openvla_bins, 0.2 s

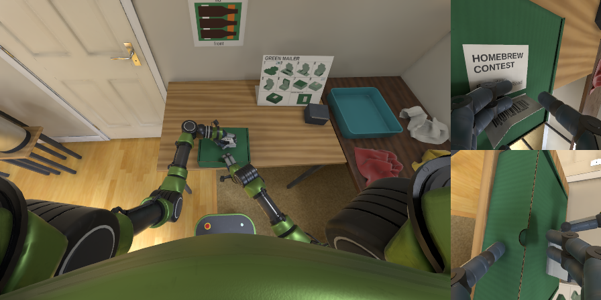R 7 60 869, -40 -44 81, -20 -81 -54, 51, tips 0 -35 146, 12 33 147, -12 33 147. L 31 -40 887, 63 31 71, 78 -27 -57, 31, tips 0 24 145, 12 -25 147, -12 -24 147. Base. Camera 883, 2 -45 -89

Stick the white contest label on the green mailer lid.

128 128 128 128 128 128 73 128 129 128 128 128 128 128 128 128 129 118 128 128 128 128 78 128 128 128 128 128 128 128 128 128 128 128 128
